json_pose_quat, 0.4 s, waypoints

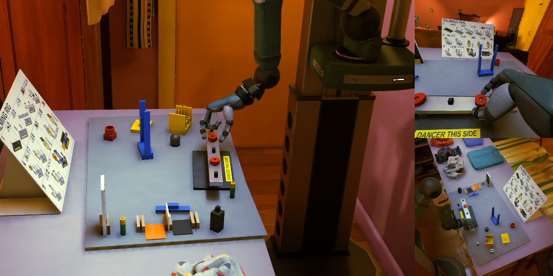R 177 -436 87, 51 -25 -83, -44 -90 0, 21, tips 15 22 124, 15 72 126, 6 43 74. Base. Camera 1711 -646 885, -88 11 -46, 11 99 4
{"arm": {"position": [0.177, -0.436, 0.087], "rotation": [0.069, 0.930, -0.216, 0.288], "gripper": 0.021, "thumb": [0.015, 0.022, 0.124], "index": [0.015, 0.072, 0.126], "middle": [0.006, 0.043, 0.074]}, "base": [0.000, 0.000, 0.000]}

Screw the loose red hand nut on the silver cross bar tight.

{"arm": {"position": [0.179, -0.437, 0.088], "rotation": [0.011, 0.990, -0.057, 0.129], "index": [0.015, 0.073, 0.126]}}
